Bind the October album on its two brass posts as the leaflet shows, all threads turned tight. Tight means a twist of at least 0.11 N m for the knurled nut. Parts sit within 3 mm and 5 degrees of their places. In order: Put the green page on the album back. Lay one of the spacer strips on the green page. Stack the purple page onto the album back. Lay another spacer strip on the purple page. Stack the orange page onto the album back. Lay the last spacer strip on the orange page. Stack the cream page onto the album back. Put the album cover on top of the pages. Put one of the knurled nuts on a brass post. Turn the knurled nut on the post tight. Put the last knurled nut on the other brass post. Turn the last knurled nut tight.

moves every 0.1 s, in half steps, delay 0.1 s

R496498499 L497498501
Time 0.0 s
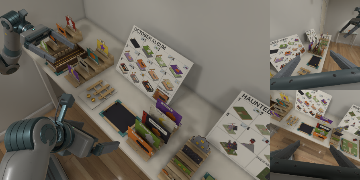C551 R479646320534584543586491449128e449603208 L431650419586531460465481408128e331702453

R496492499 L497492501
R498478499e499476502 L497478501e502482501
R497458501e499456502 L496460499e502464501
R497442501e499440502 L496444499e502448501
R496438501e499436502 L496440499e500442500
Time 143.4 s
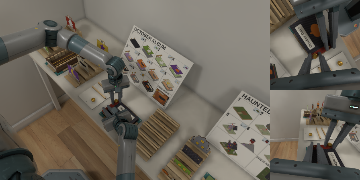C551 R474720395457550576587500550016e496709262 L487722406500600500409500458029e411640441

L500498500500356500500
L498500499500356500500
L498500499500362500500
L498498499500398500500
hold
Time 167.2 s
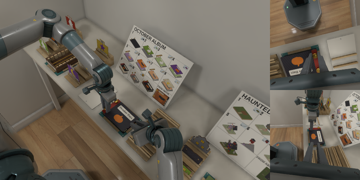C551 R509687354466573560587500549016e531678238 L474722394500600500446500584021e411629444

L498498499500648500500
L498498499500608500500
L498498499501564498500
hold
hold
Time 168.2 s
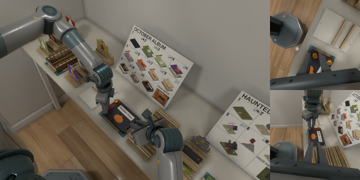C551 R509687354466573560587500549016e531678238 L474722394500600500512500599030e412625444

L496498499500354500500
L496498499500348500500
L498498499500346500500
L498498499500346500500
L498500499500346500500
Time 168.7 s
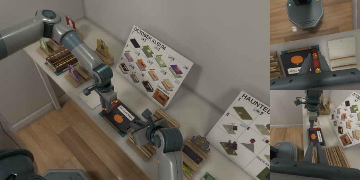C551 R509687354466573560587500549016e531678238 L474721394500600500424500566029e410629444

L498500499500344500500
L498500499500344500500e488532498
L497498501501344498500
L496498501501346498500
L498498499501346498500
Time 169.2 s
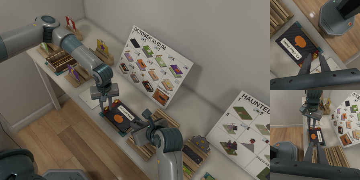C551 R509687354466573560587500549016e531678238 L474722394500600500405500468029e408636444

L496498499500346500500
L498498499500346500500
L498500499500346500500
L498500499500346500500e488538492
L498500499500344500500
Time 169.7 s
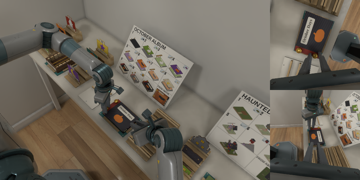C551 R509687354466573560587500549016e531678238 L474721394500600500479500402029e406644443

L497498501500344500500
L498498499501344498500
L496498499500346500500
L498498499500346500500
L498498499500346500500e493542483
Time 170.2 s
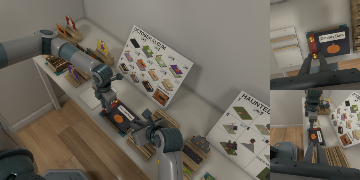C551 R509687354466573560587500549016e531678238 L474721394500600500574500432029e403652440

L498500499500346500500
L498500499502346501500
L498498499500352500500
L496498501500390500500
hold
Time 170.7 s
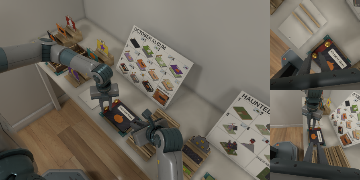C551 R509687354466573560587500549016e531678238 L474721394500600500596500527029e401661437

hold
L498500499
hold
hold
L498498499500546500486
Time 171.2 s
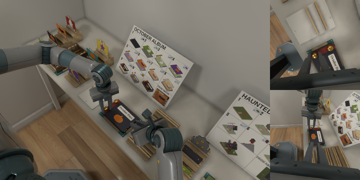C551 R509687354466573560587500549016e531678238 L474721394500600500589500545029e401664435

L498498499500592500500
L497498501500630500500
L497498501500646500500e511448523
L497498501501652498500
L497498501501654498500
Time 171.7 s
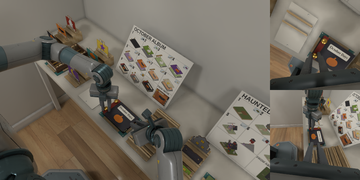C551 R509687354466573560587500549016e531678238 L474722394500600500598500480021e402659438

L499498502501654498500
L500498500501654498500
L500498500500654500500
L498498499500650500500
L498498499500624500500
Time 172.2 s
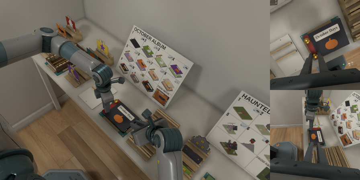C551 R509687354466573560587500549016e531678238 L474722394500600500533500406021e404650441

L498498499501594498500e510470508
L498498499501570498500
L498498499500558500500
L498498499500554500500
L498498499500552500500
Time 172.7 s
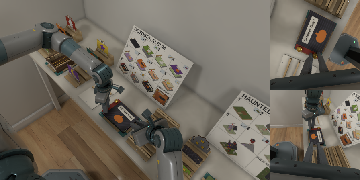C551 R509687354466573560587500549016e531678238 L474722394500600500474500403021e405644443

L498498499500552500500
L498498499500550500500
L498498499500550500500
L498498499500550500500
L498498499500552500500
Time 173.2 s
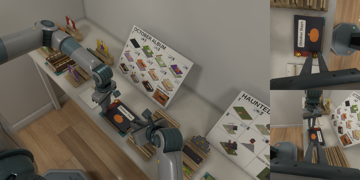C551 R509687354466573560587500549016e531678238 L474722394500600500443500418021e406642443

L498498499500556500500
L498498499500582500500
L498498499500612500500
L498498499500636500500e511466504
L498498499500648500500
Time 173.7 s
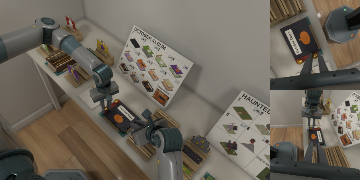C551 R509687354466573560587500549016e531678238 L474722394500600500409500458021e407639444

L498498499500652500500
L498498499500654500500
L498498499500654500500e514460502
L498498499500654500500
L498498499500654500500
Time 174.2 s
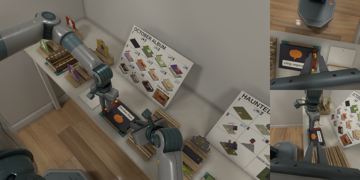C551 R509688354466573560587500549016e531678238 L474722394500600500416500555021e410632444

L500498500500654500500
L500498500501656498500
L500498500501648498500
L500498500501610498500
hold
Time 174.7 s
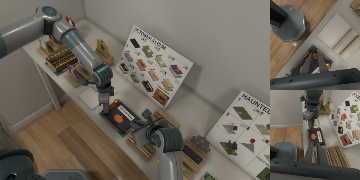C551 R509687354466573560587500549016e531678238 L474722394500600500503500600021e412625444

hold
hold
hold
hold
L498498499500454500510
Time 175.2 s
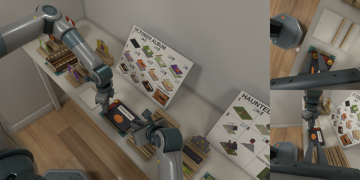C551 R509687354466573560587500549016e531678238 L474722394500600500522500598021e413624444

L498498499500408500508e493514502
L498498499500368500500
L497498501500352500500
L497498501500348500500
L497498501500346500500
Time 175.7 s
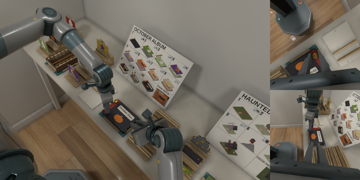C551 R510687354466573560587500549016e531678238 L474722394500600500457500590029e412627444

L498498499500346500500
L498500499500346500500
L498498499501346498500
L498500499501344498500e488532498
L496498501500344500500
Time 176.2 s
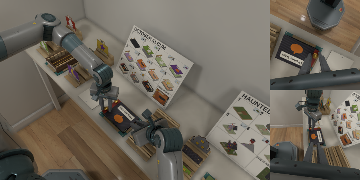C551 R509687354466573560587500549016e531678238 L474722394500600500400500509029e409634444

L498498499500344500500
L497498501500346500500
L498500499500346500500
L498500499500346500500
L496500499500346500500
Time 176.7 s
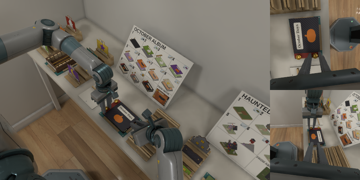C551 R509687354466573560587500549016e531678238 L474722394500600500433500425029e407640443

L498498499500346500500e490538491
L496498499500346500500
L498498499500344500500
L498498499500344500500
L498500499502344501500
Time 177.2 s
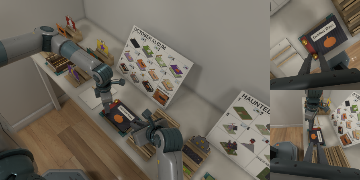C551 R509687354466573560587500549016e531678238 L474722394500600500540500408029e404648442

L498498499502346501500
L498500499502346501500e493542483
L497498501500346500500
L497498501500346500500
L497498501500352500500
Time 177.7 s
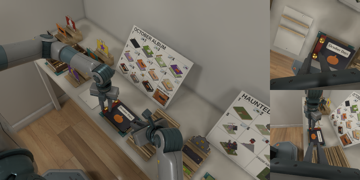C551 R509687354466573560587500549016e531678238 L474722394500600500599500488029e402657438

L496500499500392500500
L498500499502436501500
hold
L498498499
hold
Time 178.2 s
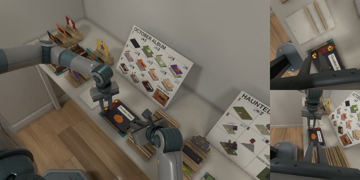C551 R509687354466573560587500549016e531678238 L474722394500600500590500544029e401663435

hold
L498498499501546498486
L498498499501592498500
L497498501501630498500
L497498501500646500500
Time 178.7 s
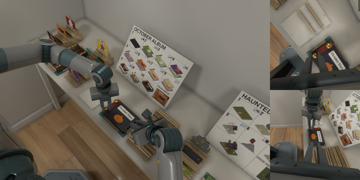C551 R509687354466573560587500549016e531678238 L474722394500600500596500528021e401662436

L497498501500652500500e511448523
L499498502500654500500
L499498502500654500500
L500498500500650500500
L498498499500624500500
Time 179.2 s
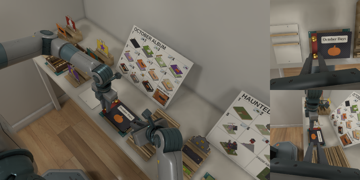C551 R509687354466573560587500549016e531678238 L474722394500600500576500435021e403653440

L498498499500594500500
L498498499500570500500
L498498499500558500500
L498498499500554500500
L498498499500552500500
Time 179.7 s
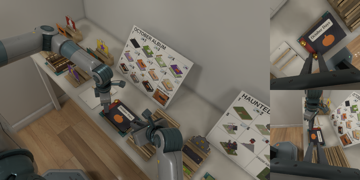C551 R509687354466573560587500549016e531678238 L474722394500600500516500401021e405647442

L498498499500552500500
L498498499500550500500e507478504
L498498499498550499500
L498498499498550499500
L498498499500552500500
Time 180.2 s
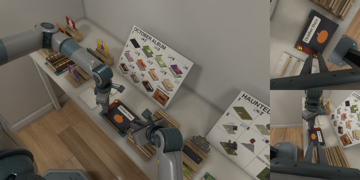C551 R509687354466573560587500549016e531678238 L474722394500600500484500401021e406644442

L498498499500556500500
L498498499500582500500
L498498499500612500500
L498498499500636500500
L498498499500648500500
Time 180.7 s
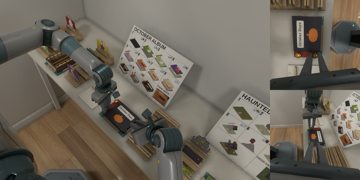C551 R509687354466573560587500549016e531678238 L474722394500600500434500425021e407641443

L498498499500652500500
L498498499500654500500
L498498499500654500500e514462502
L498498499500654500500
L498498499500654500500
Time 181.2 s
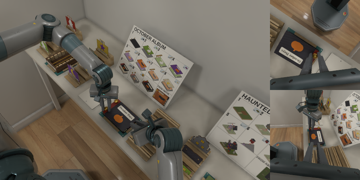C551 R509687354466573560587500549016e531678238 L474722394500600500401500516021e409634444

L498498499500654500500
L498498499500656500500
L498498499500656500500
L498498499500656500500e515464499
L498498499500646500500
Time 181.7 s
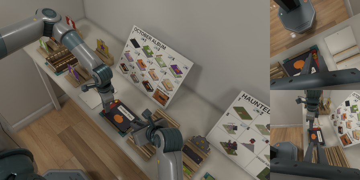C551 R509687354466573560587500549016e531678238 L474722394500600500464500593021e411628444

L498498499500608500500
L498498499500564500500
hold
hold
hold
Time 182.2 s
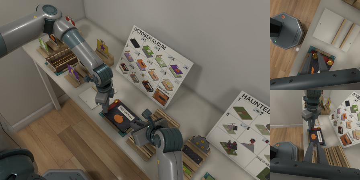C551 R509687354466573560587500549016e531678238 L474722394500600500521500598021e413623444

hold
L498498499500456500510
L498498499500414500508
L497498501500378500500
L497498501500364500500
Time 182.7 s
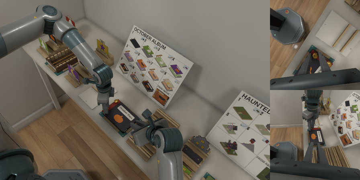C551 R509687354466573560587500549016e531678238 L474722394500600500497500600029e413624444

L497498501500358500500
L498500499500356500500
L498500499500354500500e489526501
L498500499500354500500
L498498499501356498500
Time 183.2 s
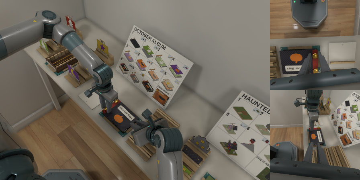C551 R509687354466573560587500549016e531678238 L474722394500600500417500555029e410630444

L498498499501356498500
L498498499500356500500
L497498501500354500500
L498498499500354500500
L497500501500356500500
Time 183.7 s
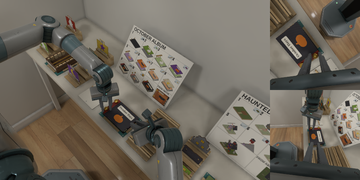C551 R509687354466573560587500549016e531678238 L474722394500600500407500463029e408636444

L496500499500356500500
L498498499501356498500e489532494
L496498499500356500500
L498498499501356498500
L496500499500354500500
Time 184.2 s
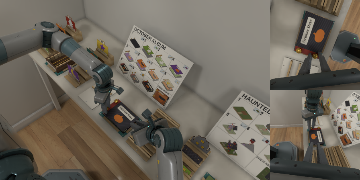C551 R509687354466573560587500549016e531678238 L474722394500600500469500405029e406643443

L498500499500354500500
L498500499500354500500
L498498499500356500500
L498498499500356500500e492538487
L497498501500364500500
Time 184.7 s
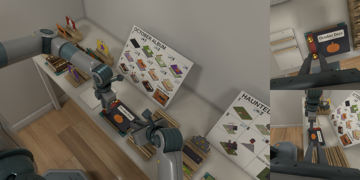C551 R509687354466573560587500549016e531678238 L474722394500600500569500427029e403651441

L498498499500398500500
hold
L498498499
hold
hold
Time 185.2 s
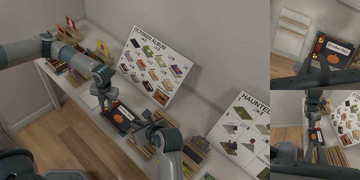C551 R509687354466573560587500549016e531678238 L474722394500600500596500473029e402656439

hold
L498498499500544500481
L498498499500588500500
L500498500501624498500
L498498499501640498500
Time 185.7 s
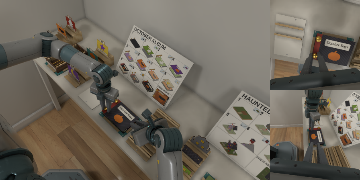C551 R509687354466573560587500549016e531678238 L474722394500600500587500450021e403655439

L498498499501644498500
L498498499500646500500e515454513
L498498499500648500500
L500498500500644500500
L500498500500618500500
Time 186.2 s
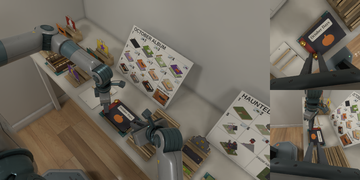C551 R509687354466573560587500549016e531678238 L474722394500600500508500400021e405647442

L500498500500590500500
L498498499501566498500
L498498499501554498500
L498498499500550500500
L498498499500550500500
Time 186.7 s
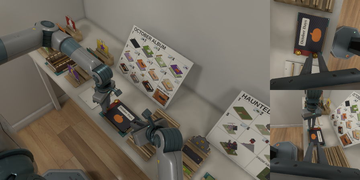C551 R509687354466573560587500549016e531678238 L474722394500600500453500412021e406642443

L498498499500550500500
L500498500500548500500
L498498499500548500500
L498498499500548500500
L498498499500548500500e506484502
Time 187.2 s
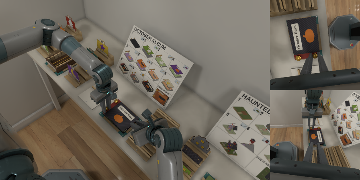C551 R509687354466573560587500549016e531678238 L474722394500600500427500432021e407640443

L498498499500554500500
L498498499500578500500
L498498499500606500500
L498498499500630500500
L498498499500640500500
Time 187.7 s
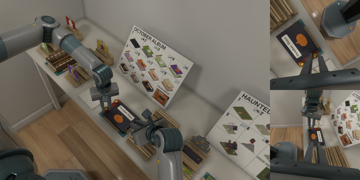C551 R509687354466573560587500549016e531678238 L474722394500600500405500467021e408636444

L498498499500646500500e514462502
L498498499500644500500
L498498499500628500500
L498498499500608500500
L498498499500586500500
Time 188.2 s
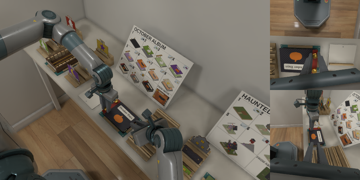C551 R509687354466573560587500549016e531678238 L474722394500600500422500563021e410630444

L498498499500568500500
L498498499500558500500
L498498499500552500500
L498498499500550500500
L498498499500550500500
